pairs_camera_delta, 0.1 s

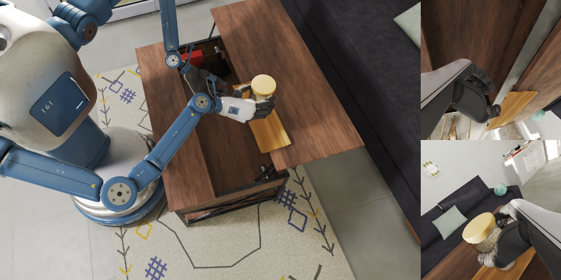R 203 -196 1217, 60 -47 65, 78 53 -33, 92, tips 20 15 177, 28 130 180, 4 127 178, -17 125 173, -38 127 155. L 61 -262 1447, 90 36 -24, -6 -45 -89, 42, tips 22 -35 176, 30 -98 178, 6 -98 178, -18 -99 172, -39 -102 155. Camera 1830, -7 -45 -89

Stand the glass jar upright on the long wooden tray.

R: position x=+2 y=+8 z=+16 rotation rx=+0.1 ry=+0.1 rz=+0.0 grip=-15 thumb thumb_x=+4 thumb_y=+25 thumb_z=-3 index index_x=+0 index_y=-6 index_z=+0 middle middle_x=+2 middle_y=-18 middle_z=-3 ring ring_x=+0 ring_y=-1 ring_z=+0 little little_x=-1 little_y=+2 little_z=+0 | L: position x=+0 y=+0 z=+0 grip=+1 thumb thumb_x=+0 thumb_y=+0 thumb_z=+0 index index_x=+0 index_y=+0 index_z=+0 ring ring_x=+0 ring_y=+0 ring_z=+0 little little_x=+0 little_y=-1 little_z=+0
